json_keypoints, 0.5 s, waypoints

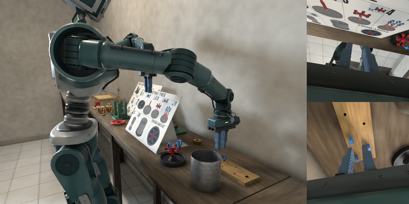R 564 -174 83, -1 1 -100, -95 -30 1, 20. L 315 140 286, 1 0 -100, 30 -95 1, 25. Base. Camera 158 -902 425, 17 97 -19, 98 -18 -2
{"right": {"points": [564.7, -175.8, 203.1, 582.4, -168.5, 83.0, 544.6, -180.4, 83.3]}, "left": {"points": [314.3, 140.4, 406.5, 321.9, 118.5, 286.6, 308.4, 161.4, 286.4]}, "base": [0.0, 0.0, 0.000]}

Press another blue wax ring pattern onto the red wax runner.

{"right": {"points": [580.3, -179.7, 194.1, 599.1, -172.6, 74.2, 561.2, -184.2, 74.1]}, "left": {"points": [314.2, 140.5, 406.4, 321.8, 118.6, 286.6, 308.2, 161.5, 286.3]}, "base": [0.1, 0.1, 0.000]}
